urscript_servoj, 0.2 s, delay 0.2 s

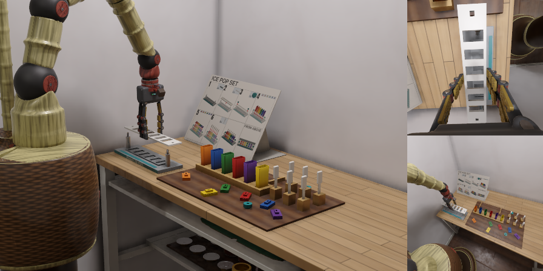R joints -32 18 33 94 -1 33 -69, 496 284 116, 1 0 -100, -98 -20 -1, 57. Torso joints 264. Base. Camera -292 -1901 767, 40 87 -28, 91 -42 0
servoj([-0.5506, 0.3199, 0.5768, 1.6485, -0.0183, 0.5818, -1.2101])
rq_move(145)
set_torso([0.264])
set_base([0.000, 0.000, 0.0000])

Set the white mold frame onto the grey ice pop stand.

servoj([-0.5931, 0.3282, 0.5901, 1.6521, -0.0051, 0.5566, -1.1794])
rq_move(161)
set_base([0.000, 0.000, 0.0001])
